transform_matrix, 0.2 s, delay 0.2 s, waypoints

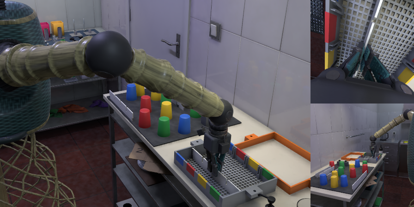R 737 -504 45, 0 0 -100, 98 21 0, 3. Base. Camera 227 -1512 841, 25 87 -44, 96 -27 1
matrix: -0.206 0.979 0.000 0.737 0.979 0.206 -0.002 -0.504 -0.001 -0.001 -1.000 0.045; gripper: 0.003
base: 0.000 0.000 0.000

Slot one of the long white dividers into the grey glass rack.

gripper: 0.013
